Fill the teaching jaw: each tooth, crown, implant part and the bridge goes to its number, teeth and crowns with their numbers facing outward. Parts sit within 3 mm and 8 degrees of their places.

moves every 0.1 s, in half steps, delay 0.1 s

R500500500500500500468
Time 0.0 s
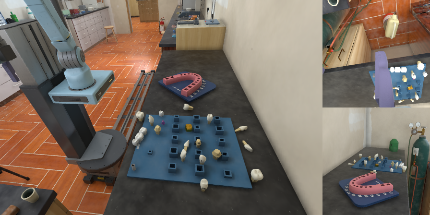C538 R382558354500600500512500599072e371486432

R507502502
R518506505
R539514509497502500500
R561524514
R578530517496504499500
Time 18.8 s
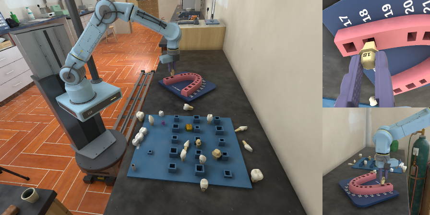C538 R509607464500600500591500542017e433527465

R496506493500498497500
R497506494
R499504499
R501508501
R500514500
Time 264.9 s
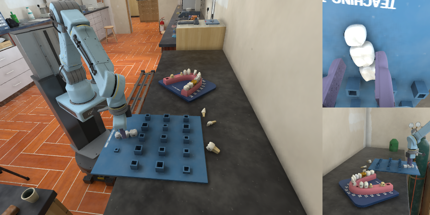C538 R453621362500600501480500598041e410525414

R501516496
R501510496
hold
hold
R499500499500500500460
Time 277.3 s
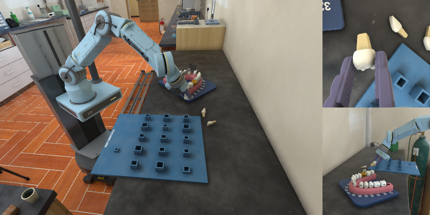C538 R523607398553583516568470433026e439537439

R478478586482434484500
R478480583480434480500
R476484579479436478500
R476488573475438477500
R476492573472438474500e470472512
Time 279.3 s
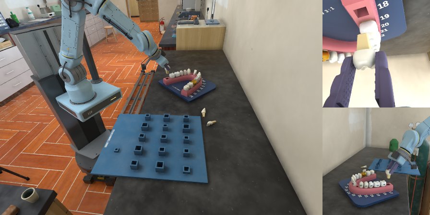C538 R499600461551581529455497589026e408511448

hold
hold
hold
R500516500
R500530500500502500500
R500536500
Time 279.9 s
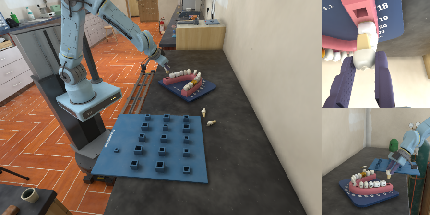C538 R498601462551581528452500588026e408511448

R499532501
R500524500
R500518500
R500516500
R499518499
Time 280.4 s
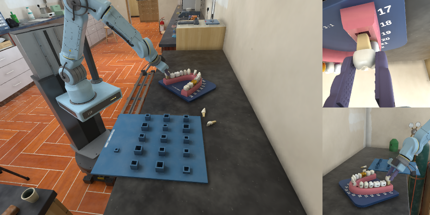C538 R499609462551581528453500588026e412513445

R499522499
R500520500
R500514500
R500510500
hold
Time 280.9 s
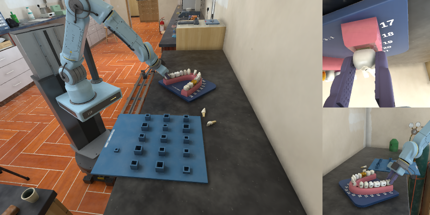C538 R498614462551581528452500588026e415516441

hold
R500502500501500501510
R500502500501500501508
hold
hold
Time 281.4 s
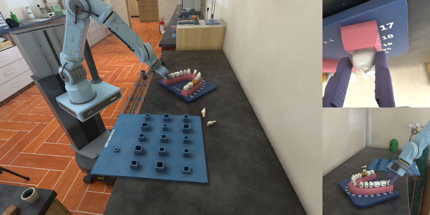C538 R498615462551581528452499588036e415516440

R501498499
R501494501
R500490503e494492517
R499478501500502500500
R500466497501506501500
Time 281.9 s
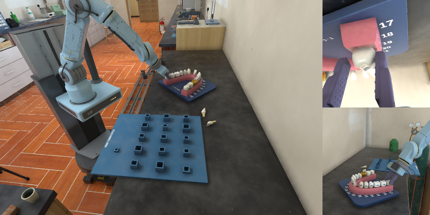C538 R498613462551581528452499588034e414515442

R506466480511520506500
R516476462518536510487
R523490444525550515500
R525500434532560516500
R527504427535564516500
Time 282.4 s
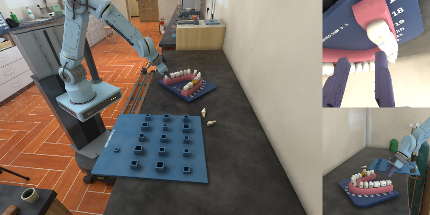C538 R501606455552582525477485596034e413513447

R528506428535564516500
R528506431534564515500
R528506431534562515500
R527506427535564513500
R528508428535564513500
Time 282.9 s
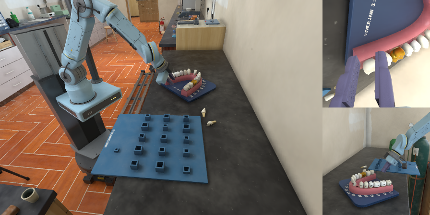C538 R509608435554582521538454580021e420518446

R528506428537564512500
R526506430535564510500
R525506428537564509500
R528506428537566509500
R528506428537564509500
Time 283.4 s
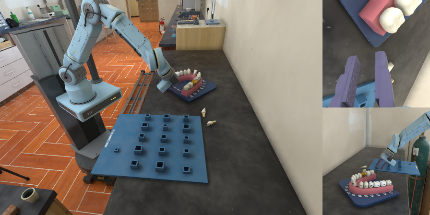C538 R516609415556581515578442524021e429525443

R528506431538564508500
R527508427538564505500
R527510427538564505500
R527512427538566505500
R528514431538564505500
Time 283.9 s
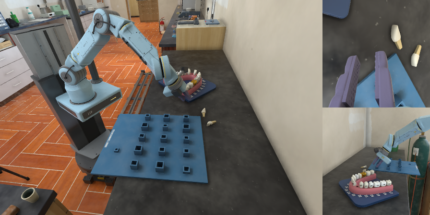C538 R524611395558581510575452454021e439537439

R528514431538562502500
R527514427540564501500
R524514430537562501500
R524514435534556500500
R519512451528544500500
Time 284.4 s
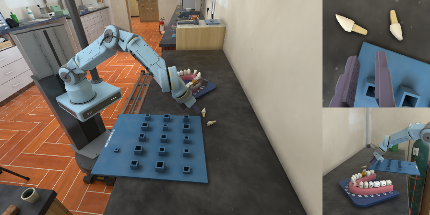C538 R531615376559580504533481408021e447553431

R512508469518528499500
R504502485509514497500
hold
hold
R501500501500500500500
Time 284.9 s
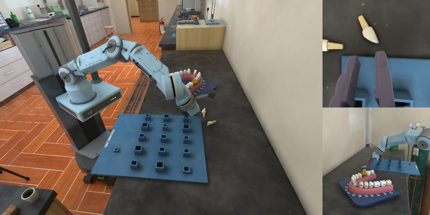C538 R534617368561580503510496401021e449561426

hold
hold
R507496499501492496507
R517492500503482492500
R527492499505470482500
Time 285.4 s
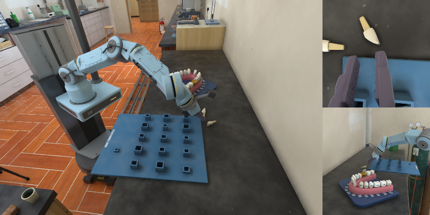C538 R535616368561579504512496401025e449562424

R535492499506460475500
R528494495506466477500
R517496497503476483500
R510496502502488490500
hold
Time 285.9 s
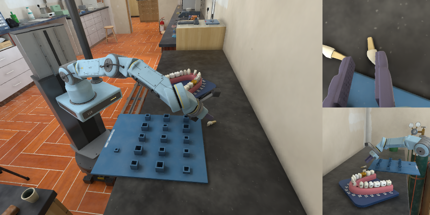C538 R542614368570567526539495408028e446575410

hold
hold
R487522496500500497493
R475542494
R483534497e503488514
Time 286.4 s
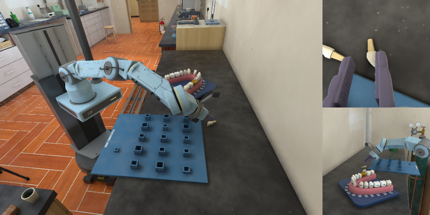C538 R541616367571565527540495408028e446575409

R501516501e504506510
R513512504500502500500
R515514504
R518516507
R517516506
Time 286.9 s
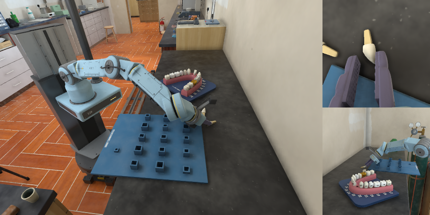C538 R541622368572565526539495408021e447576410

R510510504
R504506504
R503502503
hold
hold
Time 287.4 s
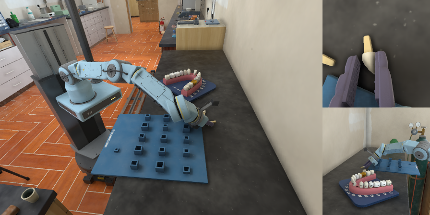C538 R544625369571565526539495408021e448580410

R500500500500500500479
hold
hold
hold
hold
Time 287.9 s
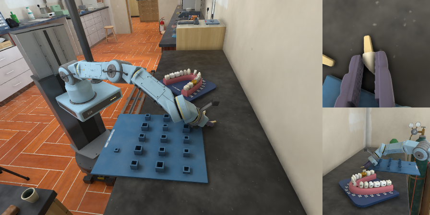C538 R544625369571565526539495408016e448580410

hold
R500494500
R499486501499498501500
R491476503496496504500
R483470505491494511500
R462466509481488524500
